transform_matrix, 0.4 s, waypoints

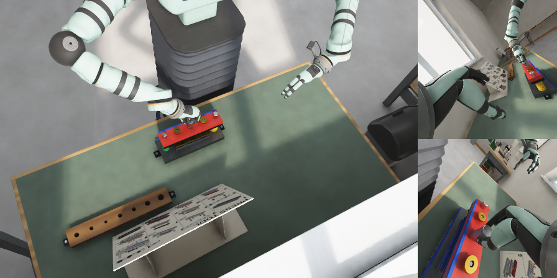R 370 -204 149, -1 -1 -100, 31 95 -1, 10, tips 13 23 104, 13 54 105, 6 37 53. L 455 125 254, 0 -53 -85, -37 79 -49, 69, tips 13 2 105, 20 -80 105, 5 -81 105. Base. Camera 923 -455 1229, -38 23 -89, 44 90 4
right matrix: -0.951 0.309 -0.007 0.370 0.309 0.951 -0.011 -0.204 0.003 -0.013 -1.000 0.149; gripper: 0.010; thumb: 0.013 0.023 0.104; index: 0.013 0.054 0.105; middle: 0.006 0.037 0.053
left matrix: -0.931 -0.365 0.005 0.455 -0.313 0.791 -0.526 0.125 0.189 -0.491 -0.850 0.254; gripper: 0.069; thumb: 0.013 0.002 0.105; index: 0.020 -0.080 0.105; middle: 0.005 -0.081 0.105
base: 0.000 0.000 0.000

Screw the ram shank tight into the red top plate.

right matrix: -0.601 0.799 -0.014 0.370 0.800 0.601 -0.005 -0.204 0.004 -0.014 -1.000 0.147; gripper: 0.000; thumb: 0.014 0.038 0.100; index: 0.015 0.040 0.100; middle: 0.006 0.038 0.053
left matrix: -0.930 -0.366 0.004 0.456 -0.313 0.791 -0.525 0.125 0.190 -0.490 -0.851 0.253; thumb: 0.012 0.003 0.105; index: 0.020 -0.081 0.105; middle: 0.005 -0.080 0.105
